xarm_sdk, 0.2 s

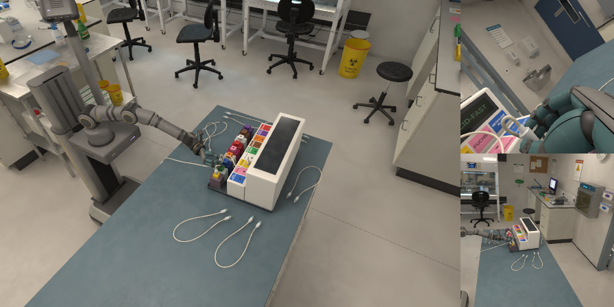R 797 88 999, 96 26 -8, 26 -96 3, 9, tips 12 29 104, 20 51 104, 5 50 104. Base. Camera 1273 -663 1977, -34 60 -72, 88 48 -1
arm.set_servo_cartesian([797.1, 88.0, 999.0, 159.5, -85.4, 35.6])
arm.set_gripper_position(91)
arm.move_thumb(12.2, 29.2, 103.6)
arm.move_index(20.0, 50.5, 104.5)
arm.move_middle(4.8, 50.3, 104.5)
base.move(0.0, 0.0, 0.0)

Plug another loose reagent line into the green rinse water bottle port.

arm.set_servo_cartesian([796.6, 87.9, 995.4, 162.3, -85.4, 32.8])
arm.set_gripper_position(0)
arm.move_thumb(14.2, 42.8, 99.0)
arm.move_index(18.9, 44.1, 102.5)
arm.move_middle(4.6, 43.6, 101.6)
base.move(-0.2, 0.1, 0.0)
